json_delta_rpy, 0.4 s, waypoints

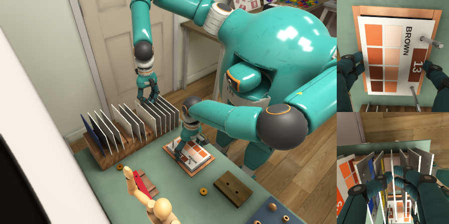R 367 -297 891, 0 0 -100, -100 1 0, 0, tips 0 -7 145, 12 7 146, -12 7 146. L 351 -44 787, 0 0 -100, 100 0 0, 101, tips 0 61 146, 12 -57 146, -12 -57 146. Base. Camera 728 307 1472, -45 -58 -68, -78 62 -1

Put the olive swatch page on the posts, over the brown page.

{"right": {"position": {"x": 0.0, "y": 0.1, "z": 0.2}, "rotation": {"roll": 0.4, "pitch": 0.3, "yaw": 0.0}, "thumb": {"thumb_x": 0.0, "thumb_y": 24.1, "thumb_z": -15.0}, "index": {"index_x": 0.0, "index_y": -20.0, "index_z": -10.3}, "middle": {"middle_x": 0.0, "middle_y": -19.9, "middle_z": -10.3}}, "left": {"position": {"x": 0.0, "y": 0.0, "z": -5.0}, "rotation": {"roll": 0.0, "pitch": -0.6, "yaw": 0.1}, "grip": 0.69, "thumb": {"thumb_x": 0.0, "thumb_y": -5.9, "thumb_z": 1.4}, "index": {"index_x": 0.0, "index_y": 4.7, "index_z": 0.8}, "middle": {"middle_x": 0.0, "middle_y": 4.7, "middle_z": 0.8}}, "base": {"forward": -0.9, "left": 0.1, "turn_left": 0.0}}
